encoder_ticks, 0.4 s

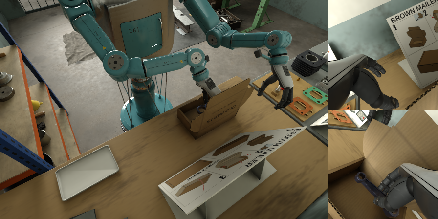R joints 71 -4 -78 73 28 -77 63, 542 108 98, 1 0 -100, 97 22 1, 14, tips 15 30 124, 20 59 125, 4 60 125. L joints 53 16 2 71 31 -76 3, 673 287 156, 8 -34 -94, -100 -4 -7, 68, tips 15 -5 124, 21 -88 126, 4 -89 125. Torso joints 293. Base. Camera 894 -292 722, -54 28 -80, 48 88 -3
2858,2000,1163,2882,2361,1177,2765,14,15,30,124,20,59,125,4,60,125,2650,2225,2071,2851,2398,1185,2085,68,15,-5,124,21,-88,126,4,-89,125,293,0,0,2048

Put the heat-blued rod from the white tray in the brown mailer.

2861,1995,1063,2818,2381,1273,2822,0,18,59,113,20,43,118,4,51,121,2628,2223,2072,2875,2394,1188,2092,68,15,-5,125,21,-88,126,4,-88,125,294,0,0,2048
